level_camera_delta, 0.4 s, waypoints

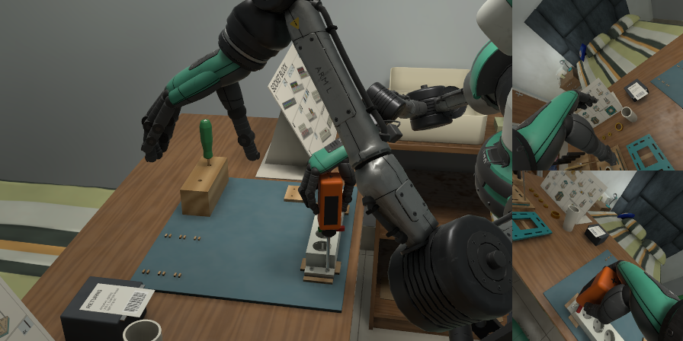R 119 595 1011, -2 100 -9, -99 -3 -15, 35, tips 20 20 124, 22 71 125, 5 69 125, -11 43 56, -22 42 51. L -73 313 678, 0 100 1, 98 1 -20, 96, tips 15 12 123, 21 -106 124, 4 -106 125, -13 -107 122, -28 -104 102. Base. Camera 775, -1 45 89, 100 3 0

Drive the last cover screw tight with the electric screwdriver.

R500496500500498500485t498537487i499481494m500484493r500500500l500500500 L500500500 B500500500
